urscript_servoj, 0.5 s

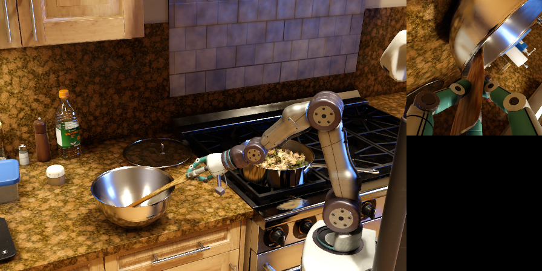R joints -1 9 129 -18 -12, 514 7 166, 87 1 -50, 48 22 85, 3, tips 0 -11 124, 6 3 124, -6 4 123. Torso joints 597. Camera 57 1239 869, 30 -87 -40, -94 -33 2
servoj([-0.0125, 0.1608, 2.2444, -0.3149, -0.2145])
rq_move(249)
set_thumb([0.000, -0.011, 0.124])
set_index([0.006, 0.003, 0.124])
set_middle([-0.006, 0.004, 0.123])
set_torso([0.597])

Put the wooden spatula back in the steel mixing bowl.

servoj([0.0868, 0.2293, 2.2084, -0.4108, -0.3332])
rq_move(255)
set_thumb([0.000, -0.005, 0.121])
set_index([0.002, 0.001, 0.121])
set_middle([-0.002, 0.001, 0.121])
